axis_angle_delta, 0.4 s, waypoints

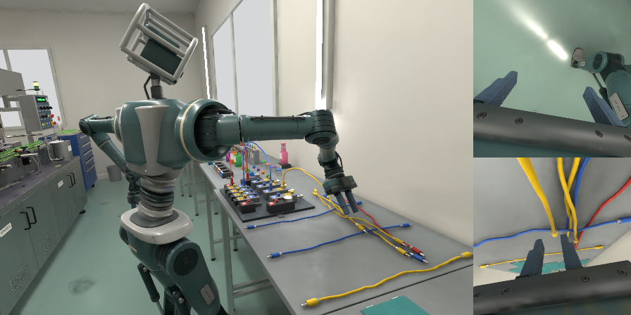R 457 -483 919, -28 -55 -79, 90 -45 0, 28. L 88 404 791, 0 -2 -100, 0 -100 2, 110. Base. Camera -429 -783 1332, 70 67 -22, 68 -73 -6

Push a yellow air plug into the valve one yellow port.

right position: -1.1 -3.4 -4.0; rotation: -0.73 0.40 -0.55 6.0
left position: 0.0 0.0 0.0
